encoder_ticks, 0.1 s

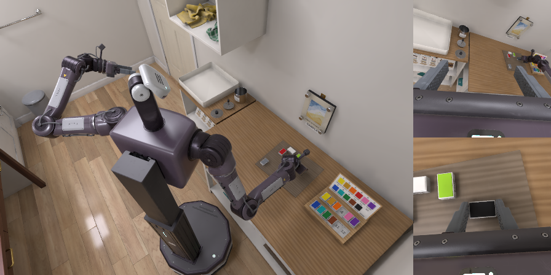R joints -16 24 26 89 -26 -46 -136, 441 -542 28, 47 -30 -83, -53 -85 0, 44. L joints 87 121 -56 121 -53 54 -78, 371 368 542, 57 -66 -48, -56 -75 36, 110. Torso joints 809. Base. Camera -377 -484 1260, 53 34 -78, 41 -90 -11
1871,2325,2343,3061,1749,1519,503,44,3042,3428,1405,3422,1440,2665,1164,110,809,0,0,2048

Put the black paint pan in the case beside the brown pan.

1868,2324,2356,3080,1731,1506,514,39,3043,3429,1405,3422,1440,2665,1164,110,809,0,0,2048
